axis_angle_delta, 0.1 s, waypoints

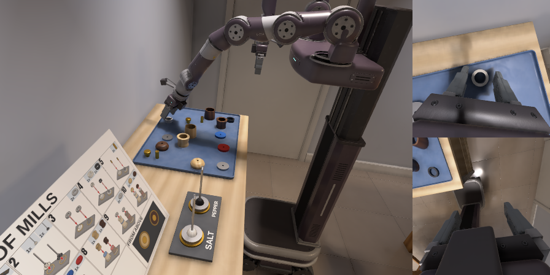R 266 -213 1064, 0 1 -100, 0 -100 -1, 94. L 651 56 884, 45 -20 -87, -39 -92 0, 53. Base. Camera 347 1103 1431, 9 -85 -52, -98 -16 8

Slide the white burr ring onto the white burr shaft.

right position: 0.0 0.1 0.0; rotation: -0.98 -0.11 -0.15 0.4
left position: 0.1 0.0 -2.0; rotation: 0.62 0.78 0.07 0.2
base: 0.0 0.0 0.0
